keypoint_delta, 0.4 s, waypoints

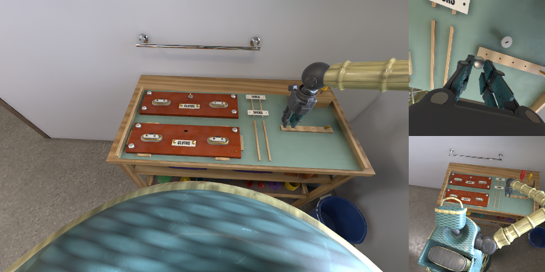R 368 601 494, 0 100 0, 100 0 -5, 23. Base. Camera 696, 0 82 57, 100 0 0

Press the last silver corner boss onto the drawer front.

R375501431520499498475499500 B500500500
